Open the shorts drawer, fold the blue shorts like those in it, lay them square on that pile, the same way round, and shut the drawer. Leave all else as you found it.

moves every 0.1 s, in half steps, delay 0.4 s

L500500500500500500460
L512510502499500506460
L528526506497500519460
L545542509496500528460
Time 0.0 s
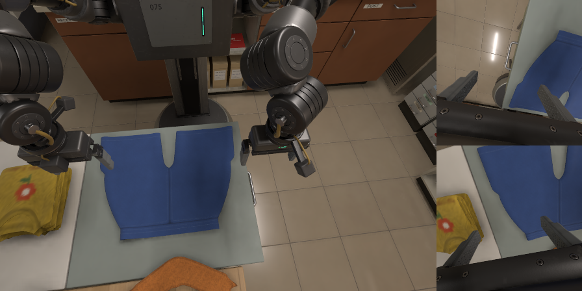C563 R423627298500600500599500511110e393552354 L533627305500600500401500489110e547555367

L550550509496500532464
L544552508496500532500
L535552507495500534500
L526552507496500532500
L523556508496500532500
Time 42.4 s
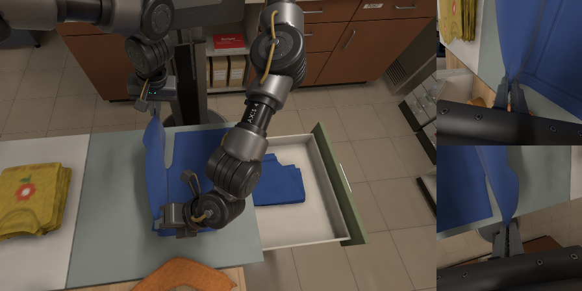C563 R458632342483599499402483490003e432530308 L465651269430571493571570507006e532578336

R542512507500500504500 L523504503501500503500
R546514507500500504500 L523506503501500503500
R552518505500500504500 L525506504500500504500
R553520506500500504500 L528506504
R555524507500500504500 L530508503
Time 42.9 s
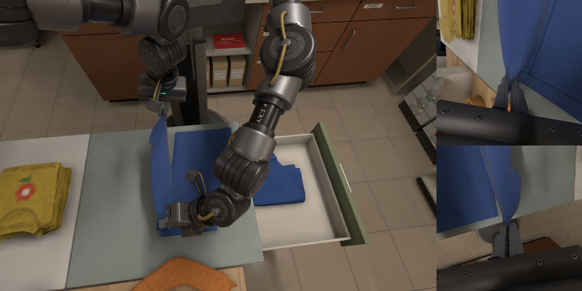C563 R464633343481598498403481489003e439531310 L469651270429570492570571508006e536578336

R556526505498500504500 L529510505501500503500
R554530504497500505500 L529512505
R553534506499500506500 L528514504500500504500
R551536507 L528514504
R549538506500500504500 L526514503
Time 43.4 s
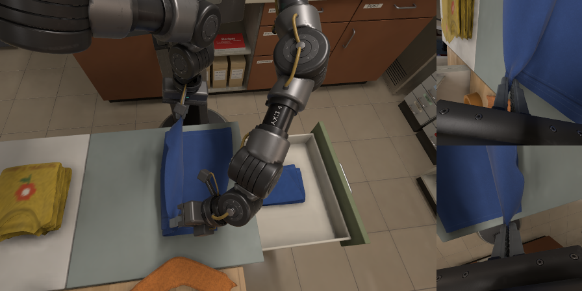C563 R476638344477597498403477489003e451536313 L475653271428569492568573508006e542579336

R546540504498500504500e550526529 L524514502499500502500
R541540504499500506500e551530532 L520514502498500504500
R537540504 L519516503
R534538505500500504500 L517514502
R528538504498500504500e530544521 L515516501501500503500
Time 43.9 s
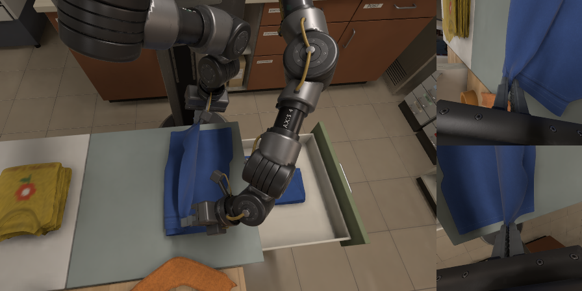C563 R488647345472596497405472489003e464544319 L481656271426567492567574508006e548582337

R524536502498500504500e521560516 L511514501
R520534502498500504500e511572506 L511512501
R515530501e506572501 L507510499499500502500
R511526501500498504500e502564505 L506510501
R506522501e498550504 L504510502
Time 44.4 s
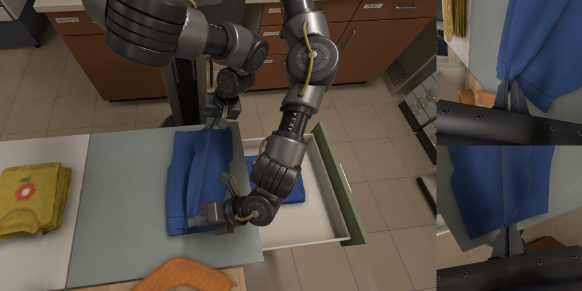C563 R496656346469595497406468489003e474552325 L486660272425565491565576507006e550585339

R504512502e503532504
Re502516501
hold
hold
hold
